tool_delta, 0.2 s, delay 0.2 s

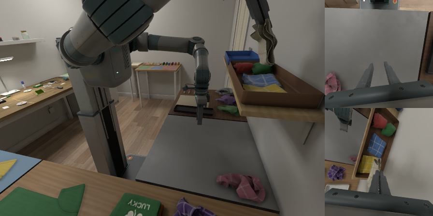R 286 11 491, 50 87 -5, 86 -50 -8, 3. L 186 484 757, 0 100 0, 10 0 99, 40. Camera 1377, -2 46 89, 100 5 0

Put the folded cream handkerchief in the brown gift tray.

R502537535500500500501 L500500500
